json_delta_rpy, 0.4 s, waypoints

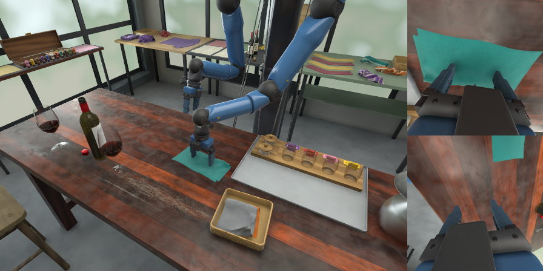R 336 -260 132, 26 0 -97, 97 0 26, 70. L 510 -55 21, 0 0 -100, 0 -100 0, 90. Base. Camera 1130 426 724, -64 -49 -59, -60 80 -1

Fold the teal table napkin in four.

{"right": {"position": {"x": -0.1, "y": 0.0, "z": 0.0}}, "left": {"position": {"x": 0.3, "y": -0.2, "z": -7.6}, "rotation": {"roll": 0.0, "pitch": -0.1, "yaw": 0.0}}, "base": {"forward": 0.0, "left": -0.1, "turn_left": 0.0}}
